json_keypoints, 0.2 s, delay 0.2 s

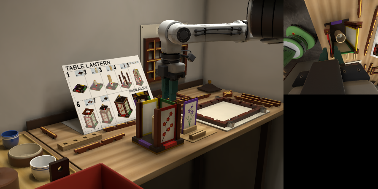R 578 -310 199, 1 -1 -100, 74 -67 1, 23. Base. Camera 529 757 511, 13 -95 -28, -99 -14 0
{"arm": {"points": [577.2, -309.6, 318.7, 562.1, -295.9, 198.5, 594.3, -325.1, 199.0]}, "base": [0.0, 0.0, 0.000]}

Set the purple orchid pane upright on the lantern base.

{"arm": {"points": [535.6, -393.1, 336.3, 518.1, -377.8, 216.3, 552.9, -408.5, 216.3]}}
